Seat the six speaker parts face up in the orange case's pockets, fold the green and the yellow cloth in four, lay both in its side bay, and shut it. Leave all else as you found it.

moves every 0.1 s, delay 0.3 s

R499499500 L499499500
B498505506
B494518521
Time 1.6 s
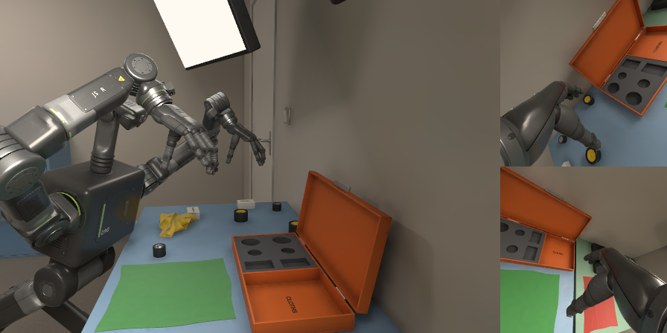C511 R465537434500600500596500474096t515488623i521606624m504606625r487607622l472604602e397526387 L495553540500600500403500526096t515512623i521394624m504394625r487393622l472396602e450543612

B490532538
B486540547
B486539546
B490530534
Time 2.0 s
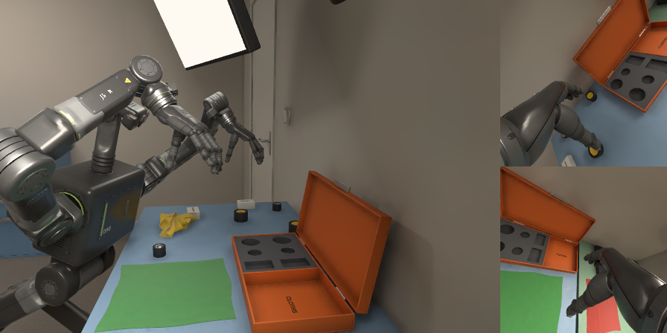C511 R468538441500600501597501478096t515488623i521606624m504606625r487607622l472604602e400527391 L493553549500600501402500522096t515512623i521394624m504394625r487393622l472396602e447543618

L499497491 B496514517
hold
B500499500
B500501501
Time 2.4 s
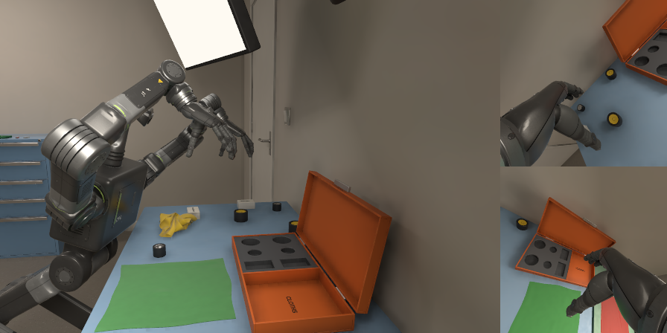C511 R473536475500600499600500490096t515488623i521606624m504606625r487607622l472604602e414527415 L485553585500600499400500510096t515512623i521394624m504394625r487393622l472396602e430543646

B499503503
B498505505
B498506506
B499505506
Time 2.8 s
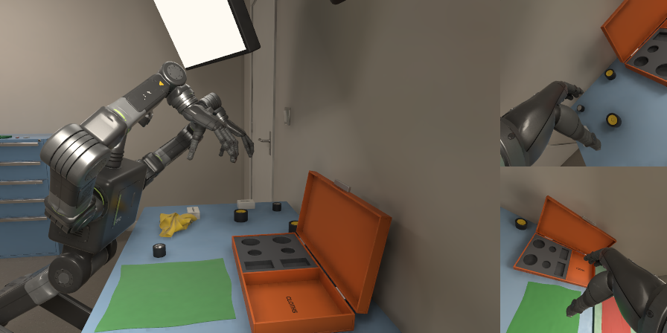C511 R474537473500600500600500490096t515488623i521606624m504606625r487607622l472604602e414526416 L486553583500600500400500510096t515512623i521394624m504394625r487393622l472396602e429543647

B498505507
B498507508
B498508509
B498508509
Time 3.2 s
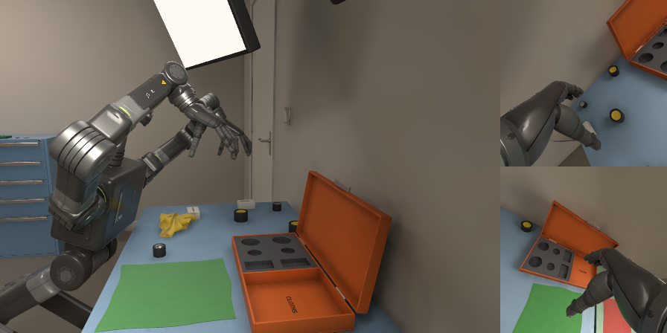C511 R475537478500600500600500492096t515488623i521606624m504606625r487607622l472604602e416526419 L484553588500600500400500508096t515512623i521394624m504394625r487393622l472396602e427543650

B497508510
B497509511
B497510511
B497510511
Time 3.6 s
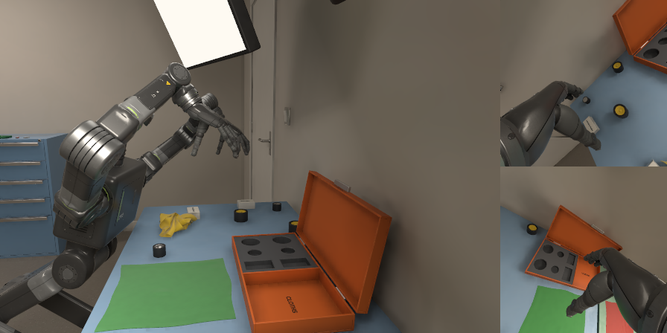C511 R475537484500600500600500495096t515488623i521606624m504606625r487607622l472604602e418526423 L482553594500600500400500505096t515512623i521394624m504394625r487393622l472396602e423543655

B497510511
B497510512
B497510512
B497510512
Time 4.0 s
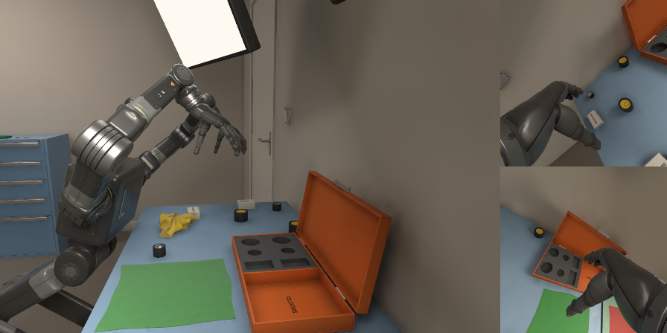C511 R476537494500600500600500499096t515488623i521606624m504606625r487607622l472604602e421526431 L478553604500600500400500501096t515512623i521394624m504394625r487393622l472396602e417543663

B497510512
B497510512
B497509511
B497509511
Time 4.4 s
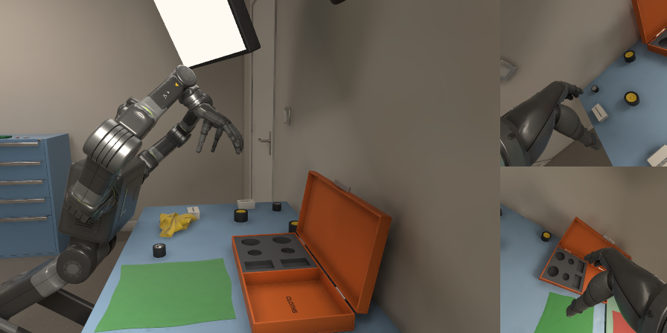C511 R476537501500600500600500502096t515488623i521606624m504606625r487607622l472604602e423526436 L475553612500600500400500498096t515512623i521394624m504394625r487393622l472396602e412543668

B497509510
B497509510
B497508509
B498507509
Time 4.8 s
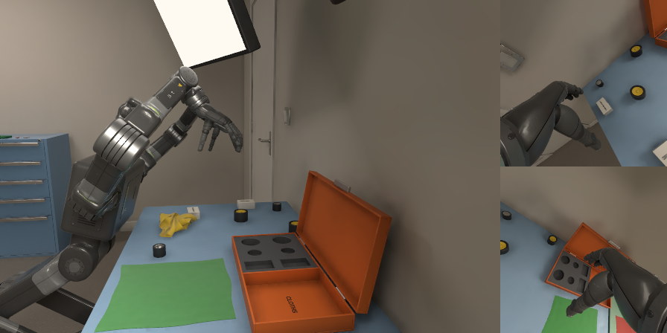C511 R476537509500600500600500505096t515488623i521606624m504606625r487607622l472604602e426526443 L471553620500600500400500495096t515512623i521394624m504394625r487393622l472396602e406543674

B498507508
B498506507
B498505506
B499505506
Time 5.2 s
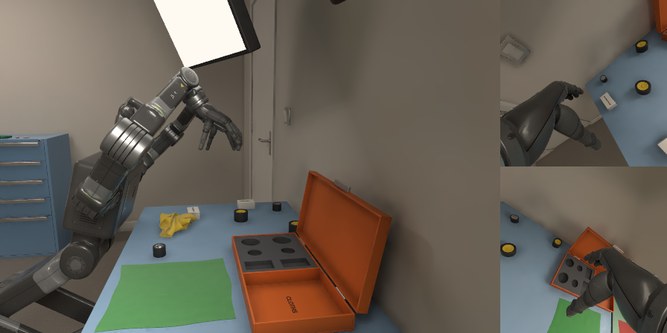C511 R476537517500600500600500508096t515488623i521606624m504606625r487607622l472604602e427526450 L467553627500600500400500491096t515512623i521394624m504394625r487393622l472396602e400543679

B499504505
B499503503
B499502502
hold
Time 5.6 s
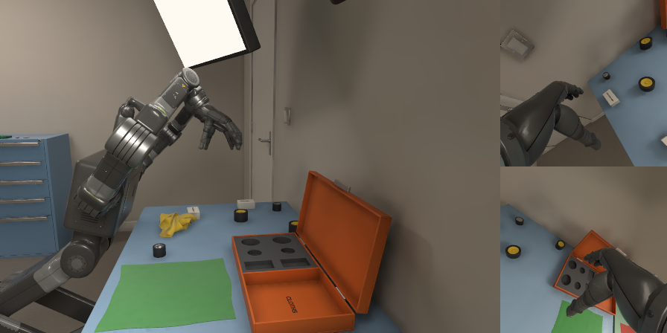C511 R476537521500600500599500510096t515488623i521606624m504606625r487607622l472604602e428526452 L465553631500600500401500490096t515512623i521394624m504394625r487393622l472396602e398543682

hold
hold
hold
hold
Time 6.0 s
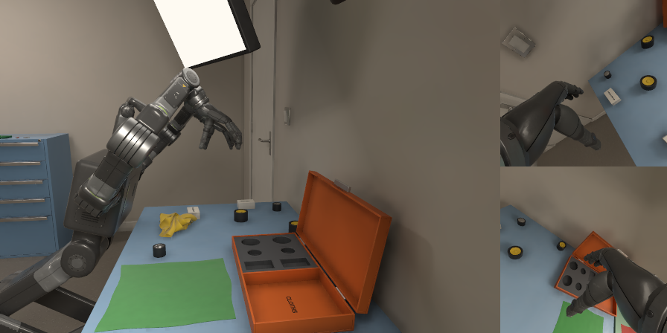C511 R475537522500600500599500511096t515488623i521606624m504606625r487607622l472604602e428526454 L464553632500600500401500489096t515512623i521394624m504394625r487393622l472396602e396543683

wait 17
Ri501500500m501500500r500484501l500495502
Ri502500500r500456492l502471507
Ri502500500m502500500r502438465l506442491
Rr503452448l507442463
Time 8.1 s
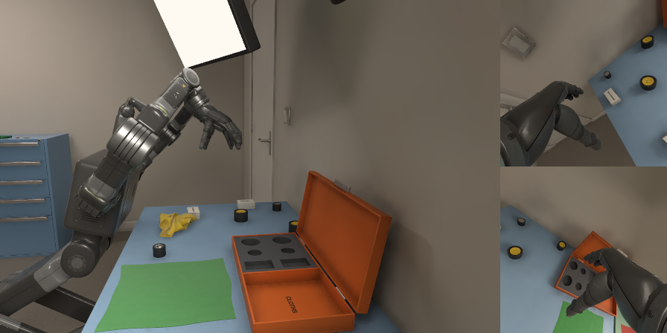C511 R475537522500600500599500511096t515488623i521606624m504606625r488603622l472603603e428526454 L465553632500600500401500489096t515512623i521394624m504394625r487393622l472396602e396543683

Rr502478458l505467455
Rr501497480l501493467
Rr500500495l500500489
Rt500501500i501496501m500498500r500501496l500500495 L499499500t500499500i500501500m500502500r500502500l500501501
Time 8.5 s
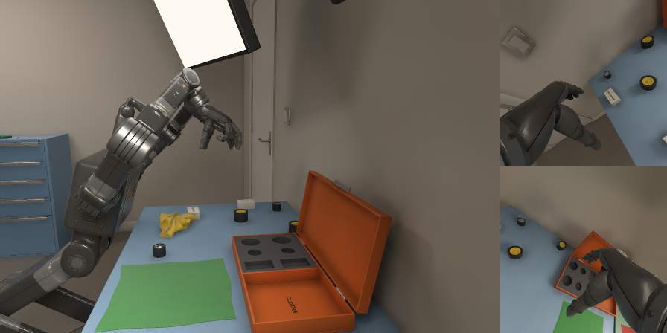C511 R475537522500600500599500510096t515488623i523606624m506606625r490539574l479538573e428526454 L465553632500600500401500489096t515512623i521394624m504394625r487393622l472396602e396543683

R495505506500495500500t500502500m500499500 L494503508t500493501i500507501m500507500r500507500l500505503
R491512514500488500500t500512503i500492502m500494501r500500497l501500497 L488507519t500489501i500512501m500512500r500512500l500508504
R488517520500484500500t500503501i500499500m500496500r500500499l501500499 L482512530t500485501i500514501m500512500r500512500l500508504
R487519522500482500500 L478515536t500487500i500512500m500512500r500512500l501508504
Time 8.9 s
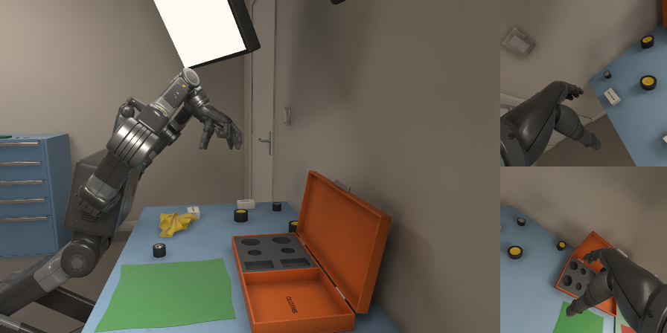C511 R475537522500600500599500511096t515488623i524603625m506605625r490540568l478538561e428526454 L464553632500600500401500489096t515511623i521396625m504395625r488394622l472396603e396543683

R486520523500481500500 L476516538t500488500i500511500m500512500r500512500l501507503
R486521523501481500500 L477516537i500503500m500503500r500507500l501508502
R486521523501481500500 L481513531t500498500m500501500r500501500l500504501
R487520522500481500500e508508502 L486508522t500498500i500501500m500501500r500502500l500504500
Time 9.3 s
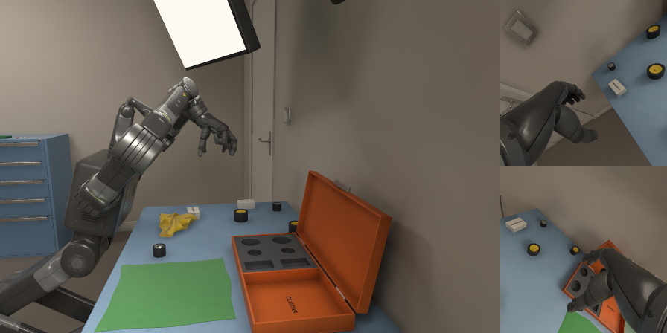C511 R470546532500600499593500538093t515493624i524601625m506601625r490540566l479539559e432531453 L456560648500600499401500489065t515493624i521414625m504412625r488412622l473408608e384555690

R487520522500481500500 L492504511t500487499i500508499m500505499
R487520521501482500500 Lt500499500i500503500m500503500r500502500
R487521522501481501500 L499499499m500502500
R487521522501481500500
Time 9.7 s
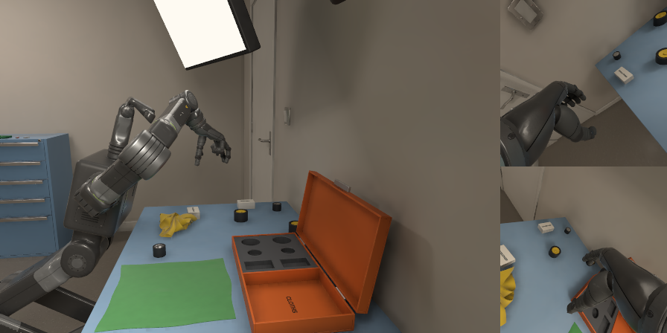C511 R466554542500600499581500559094t515492624i524601625m506601625r490540566l479539559e435534454 L451564658500600499401500489059t515489624i521415626m504414625r488415622l473414609e376562693

R486520522500482500500
R486520522500481500500
R486520523501481500500 Lt500501500
R487521522501482500500e513511513
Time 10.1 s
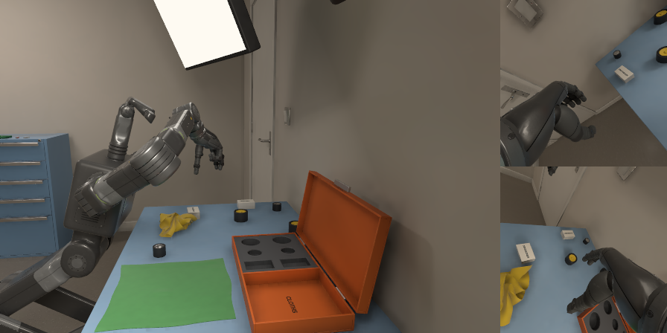C511 R461563552500600500562500579094t515492624i524601625m506601625r490540566l479539559e441538457 L451565659500600500401500489056t515488624i521418626m504417625r488416622l473415609e375563693

R487520521500482500500e513510516
R487520522500481500500e515513518
R486521523501481500500e515515521
R486520523501481500500e514514522
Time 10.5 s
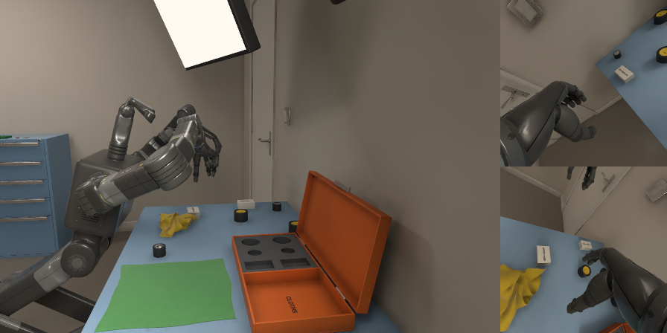C511 R456573563500600500535500594094t515492624i524601625m506601625r490540566l479539559e448544464 L451565659500600500401500489057t515489624i521418626m504417625r488416622l473415609e375563693

R486520521500481500500
R487520521500481500500
R487520522501482500500
R487521522501482500500
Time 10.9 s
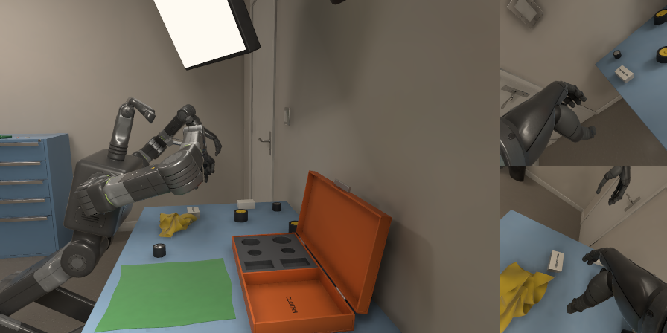C511 R451581572500600500510500599094t515492624i524601625m506601625r490540566l479539559e453548471 L451565659500600500401500489057t515489624i521418626m504417625r488416622l473415609e375563693

R486524524500485500500
R484526527500490500500e507511532
R485524525
R488519519501499500500
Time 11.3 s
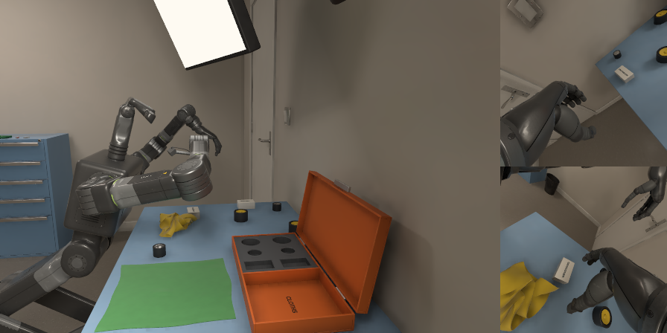C511 R446590582500600500483500599094t515492624i524601625m506601625r490540566l479539559e459556481 L451565659500600500401500489057t515489624i521418626m504417625r488416622l473415609e375563693

R493512510
R497504503
R499500499500500500500
hold
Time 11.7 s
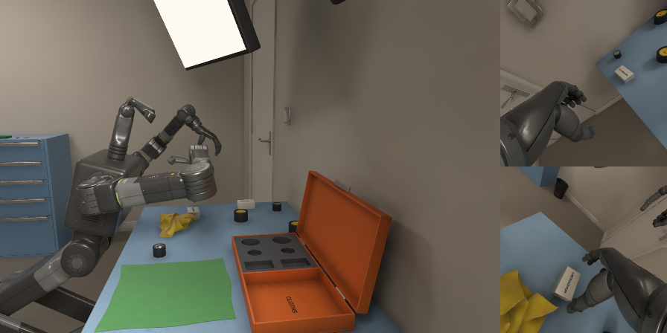C511 R441601593500600500477500597094t515492624i524601625m506601625r490540566l479539559e462560493 L451565659500600500401500489057t515489624i521418626m504417625r488416622l473415609e375563693

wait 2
R499498499
R498498498 L498498498
L498497498
hold
R500498499
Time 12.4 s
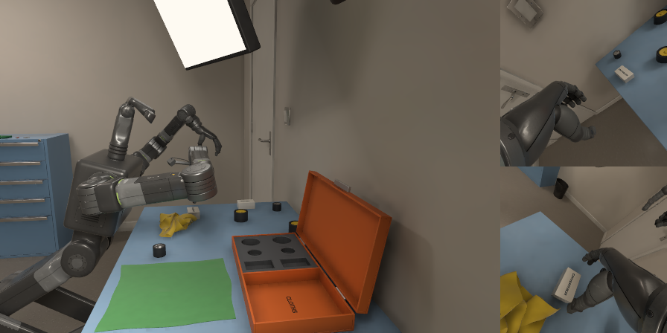C511 R441601593500600500477500597094t515492624i524601625m506601625r490540566l479539559e462561494 L451565659500600500401500489057t515489624i521418626m504417625r488416622l473415609e375563693

hold
R500503499t500503500i500498500
R499513499500499500500t500506501i500497501m500497500r500500499
R500522499500498500500t500501500i500499500m500499500r500501500
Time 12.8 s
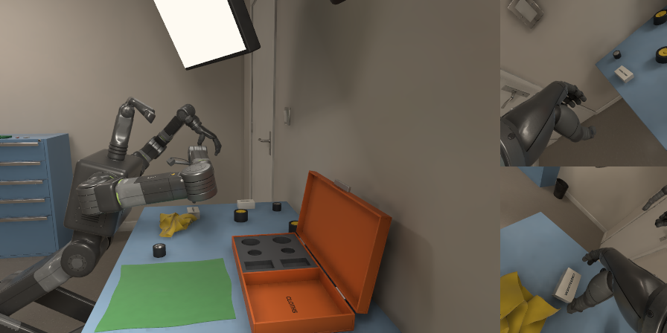C511 R441601593500600500477500597094t515492624i524601625m506601625r490540566l479539559e462560493 L450564658500600500401500489057t515489624i521418626m504417625r488416622l473415609e375562693

R500525499t500503500i500498500m500499500
R500523499t500508501i500495500m500496500r500500498l500501499e501511500
R499518499t499500500i499500500m500499500r500499500l500501500
R499511499t500497500i500501500m500499500l500500501 L499499499
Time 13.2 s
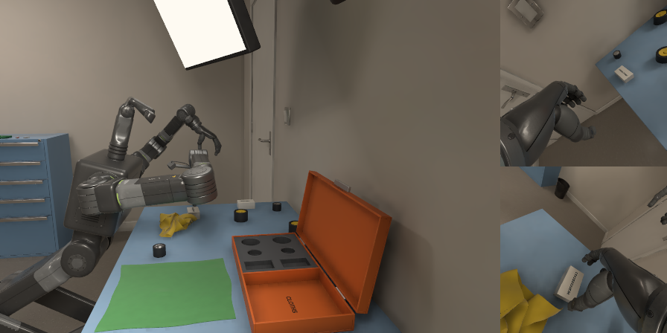C511 R441606593500600500476500597088t515496625i524599626m506599625r490540566l479539559e462564493 L450564658500600500401500489057t515489624i521418626m504417625r488416622l473415609e375562693

Rr500500501
R500501499
Ri500499500m500498500
R499499499t500506500i500494500m500493500
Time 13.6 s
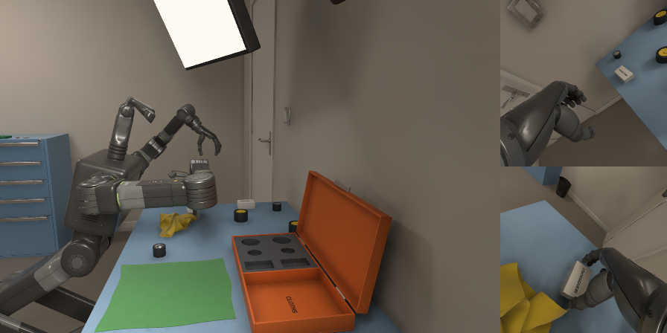C511 R441614593500600500475500597085t515497625i523598626m506598625r490540566l479539559e463568493 L450564658500600500401500489057t515489624i521418626m504417625r488416622l473415609e375562693

Rt500510500i500489500m500488500
Rt500510500i500490500
Rt500507499i500496500m501500500
Rt500503500i500501500m500499500l500500499
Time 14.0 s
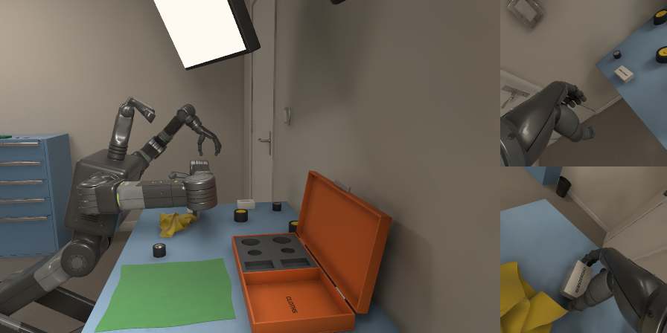C511 R441615593500600500475500597080t515499625i524594626m506593625r490540566l479539560e463568493 L451564658500600500401500489057t515489624i521418626m504417625r488416622l473415609e375562693

Rt500510501i500497500m500495499r500500497l500500498
Rt501516501i499492500m500490499l501500497
R499498499r500500497
R500489499t501517500i499491500m500490499r500500497l501501497
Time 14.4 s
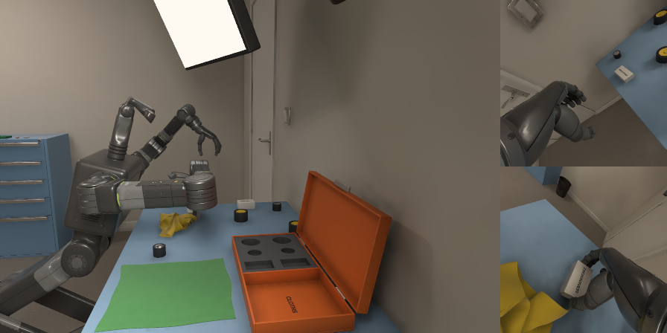C511 R441615593500600500475500597073t515502624i524590625m506591625r490540566l479539560e463568493 L451564658500600500401500489057t515489624i521418626m504417625r488416622l473415609e375562693

R500478499t500517500r500500497
R501463497r500500497l500500498
R504452493r500500497l500500498e497476495
R513458482500506500500
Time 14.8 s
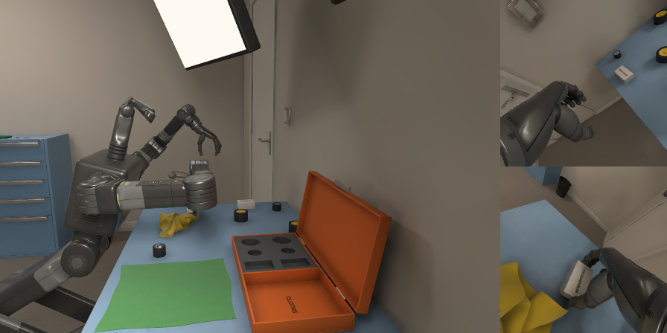C511 R441612593500600500475500597071t516503625i523589625m506589625r490540562l479539556e463566493 L451564658500600500401500489057t515489624i521418626m504417625r488416622l473415609e375562693

R522474471500513500500r500501497l500501498
R530487462500517500500
R534495458500518500500e489498454
R536498456500518500500r499501499l500501499
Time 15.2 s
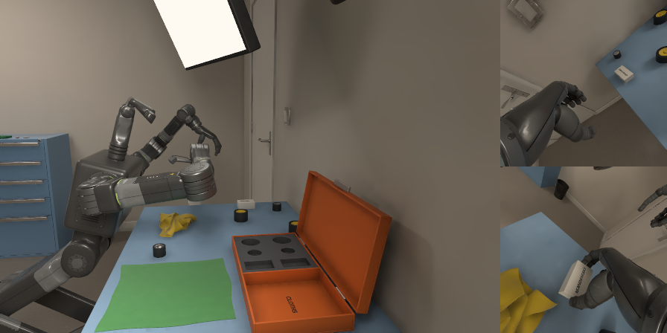C511 R444597589500600500478500598071t515503625i523589625m506589625r490540559l479540554e461559490 L450564659500600500401500489057t515489624i521418626m504417625r488416622l473415609e375563693

R536499455500518500500
R535500456499518500500
R536499456499518500500r500501499l500501499e482502463
R536498456500518499500e481501467
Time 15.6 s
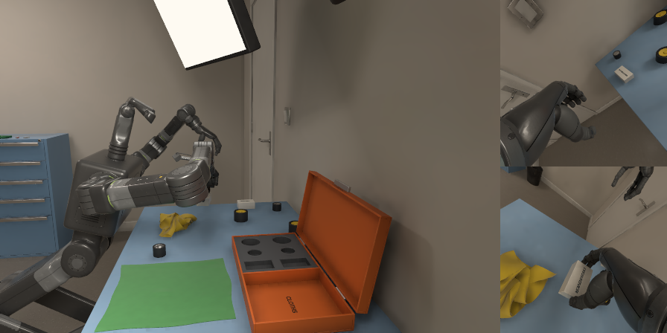C511 R457594572500600501504499600071t515503625i523589625m506589625r490541557l479541552e456558470 L451564658500600500401500489057t515489624i521418626m504417625r488416622l473415609e375562693

R536498456500518499500e481502470
R535499456499518500500
R536499455499518500500
R536499455500518500500
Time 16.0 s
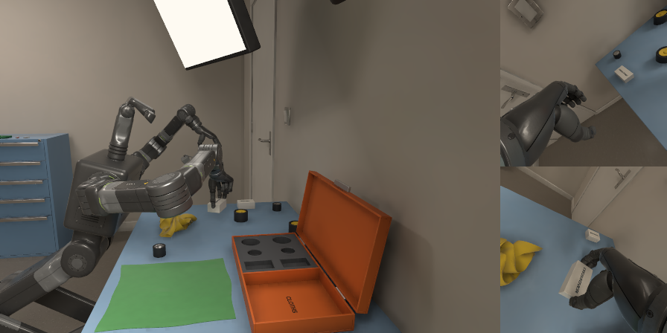C511 R472594553500600500531500595071t515503625i523589625m506589625r490542556l478542551e447560454 L451564658500600500401500489057t515489624i521418626m504417625r488416622l473415609e375563693

R535499456500518500500
R536498456500518499500
R535498456499518499500e490500490
R536498456499518500500e491500491
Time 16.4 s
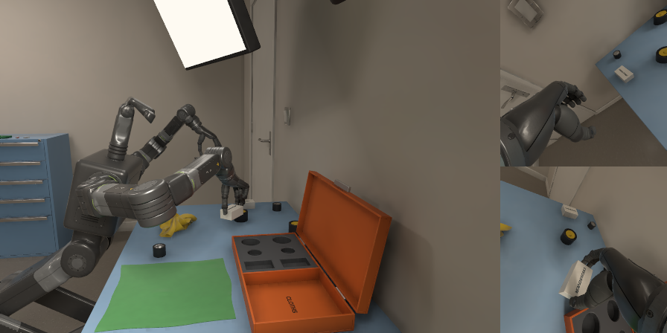C511 R487594533500600500555500584071t515503625i523589625m506589625r490542556l478542551e440562444 L451564658500600500401500489057t515489624i521418626m504417625r488416622l473415609e375563693

R535498456500518500500e494501494
R536499456500518499500e496501496
R536499456500518499500e499499499
R535499457500518499500e501499501
